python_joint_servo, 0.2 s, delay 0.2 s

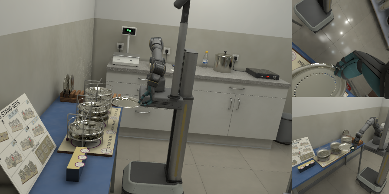R joints -72 34 18 84 -29 53 -80, 178 494 993, 77 16 -62, -64 13 -76, 0, tips 12 32 105, 20 41 105, 4 45 104. Torso joints 583. Base. Camera 240 2097 1511, -5 -96 -29, -99 2 10
arm.servo_j([-1.254, 0.597, 0.311, 1.471, -0.498, 0.917, -1.391])
arm.gripper.move(0.000)
arm.move_thumb(0.012, 0.032, 0.105)
arm.move_index(0.020, 0.041, 0.105)
arm.move_middle(0.004, 0.045, 0.104)
torso.move(0.583)
base.move(0.000, 0.000, 0.000)

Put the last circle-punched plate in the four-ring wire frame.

arm.servo_j([-1.045, 0.678, 0.315, 1.341, -0.454, 0.907, -1.649])
arm.move_thumb(0.014, 0.051, 0.097)
arm.move_index(0.017, 0.031, 0.100)
arm.move_middle(0.004, 0.039, 0.102)
